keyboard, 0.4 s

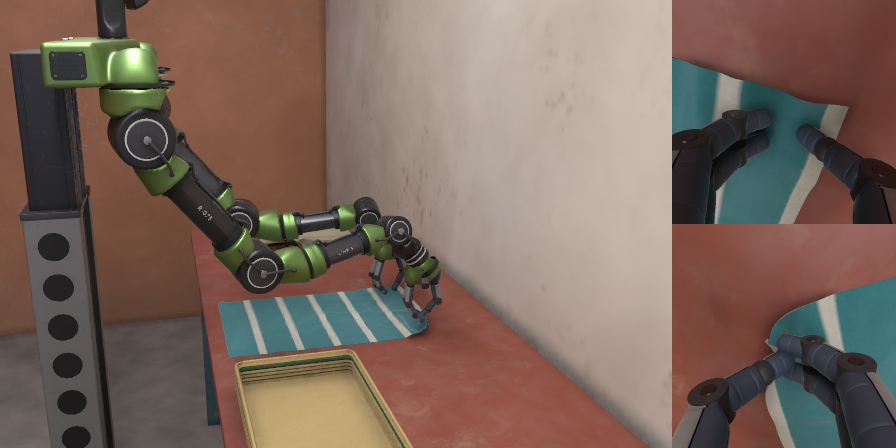R 212 694 1589, 3 100 2, -100 3 -7, 0, tips 0 0 141, 12 3 145, -12 3 144. L 149 722 1852, 1 100 -2, 91 0 41, 20, tips 0 19 145, 12 -18 146, -12 -18 146. Base. Camera 1539, 0 28 96, 100 0 0

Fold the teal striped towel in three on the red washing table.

L> a4 s2 x20 thumb 0 -20 -8 index 0 16 -5 middle 0 15 -6
